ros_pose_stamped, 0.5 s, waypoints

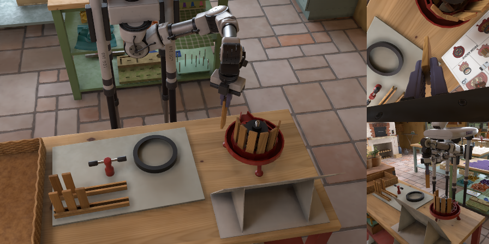R 666 277 359, -1 0 -100, 60 80 0, 9. Base. Camera 1698 -50 1439, -66 11 -74, 16 99 0
pose: {position: {x: 0.6659, y: 0.2773, z: 0.3591}, orientation: {x: -0.315, y: -0.949, z: 0.001, w: 0.004}}
gripper: {position: 0.0091}
base: {forward: 0.0000, left: 0.0000, turn_left: 0.000}

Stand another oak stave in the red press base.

pose: {position: {x: 0.6398, y: 0.4741, z: 0.3812}, orientation: {x: -0.025, y: -1.000, z: -0.006, w: 0.002}}
gripper: {position: 0.0001}
base: {forward: -0.0001, left: -0.0001, turn_left: 0.000}
